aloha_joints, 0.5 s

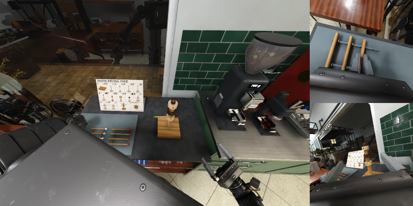R joints 22 55 -89 117 36 25 -144, 373 -130 1092, 48 84 24, 87 -50 0, 110. L joints -25 43 25 72 -35 -67 -46, 151 768 827, -25 52 -82, 90 44 0, 9. Torso joints 916. Base. Camera 119 37 1610, 58 31 -75, 47 -88 0
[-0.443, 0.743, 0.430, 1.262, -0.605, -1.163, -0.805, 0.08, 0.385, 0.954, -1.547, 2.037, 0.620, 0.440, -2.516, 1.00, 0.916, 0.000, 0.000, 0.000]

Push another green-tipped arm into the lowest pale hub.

[-0.497, 0.717, 0.515, 1.413, -0.691, -1.221, -0.784, 0.00, 0.385, 0.955, -1.547, 2.037, 0.620, 0.441, -2.516, 1.00, 0.916, 0.000, 0.000, 0.000]
